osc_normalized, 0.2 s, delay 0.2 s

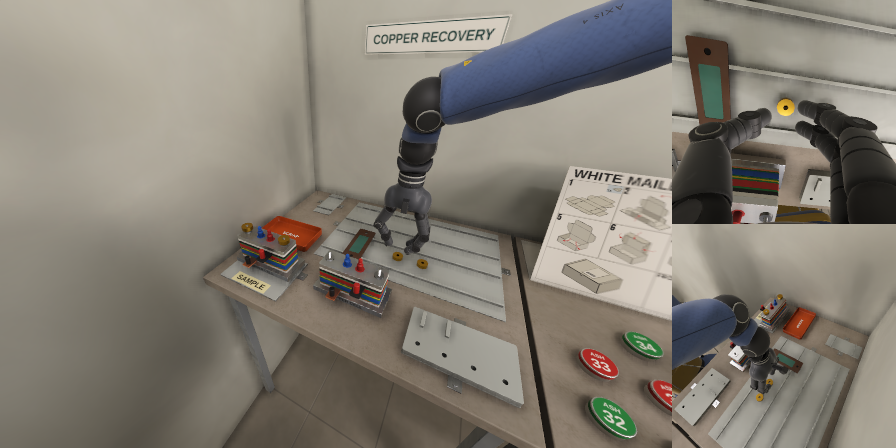R 671 -107 62, 0 0 -100, -27 -96 0, 33, tips 0 -28 176, 15 27 178, -15 27 178. Base. Head 7 34. Camera 144 6 471, 82 10 -56, 12 -99 0

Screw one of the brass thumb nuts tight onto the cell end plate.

[-0.003, -0.001, -0.051, 0.000, 0.000, 0.000, 0.57, 0.000, 0.000, 0.000, 0.000, 0.000, 0.000, 0.000, 0.000, 0.000, 0.000, 0.000, 0.000, 0.000, 0.000]
